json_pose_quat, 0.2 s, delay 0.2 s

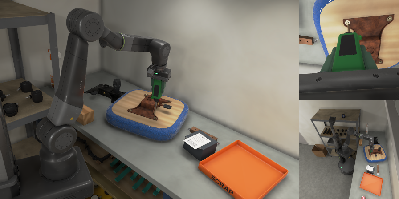R 576 113 1181, 13 11 -99, -62 78 0, 42. Base. Camera -21 -822 1711, 45 76 -47, 88 -46 9
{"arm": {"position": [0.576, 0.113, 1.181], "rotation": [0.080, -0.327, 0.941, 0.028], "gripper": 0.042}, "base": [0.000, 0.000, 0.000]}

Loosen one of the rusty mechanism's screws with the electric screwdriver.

{"arm": {"position": [0.582, 0.112, 1.172], "rotation": [0.075, -0.321, 0.944, 0.023], "gripper": 0.032}}
